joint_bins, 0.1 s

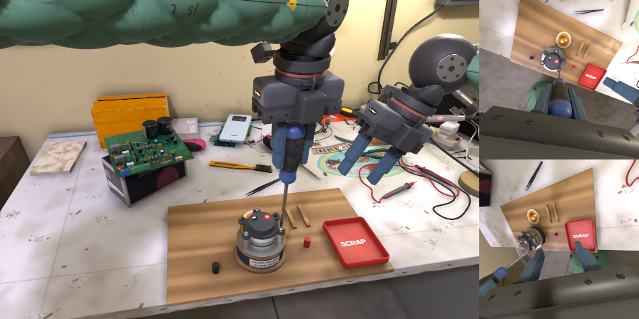R joints 125 77 -114 123 111 -71 64, 627 -362 923, 15 39 -91, -33 -84 -42, 60. L joints 119 9 -100 96 -62 82 71, 644 -208 998, 0 0 -100, -22 -97 0, 29. Torso joints 452. Camera 342 65 1261, 71 -43 -56, -52 -86 1

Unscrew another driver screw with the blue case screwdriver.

128 128 128 128 128 128 128 138 123 129 133 128 124 132 87 0 128
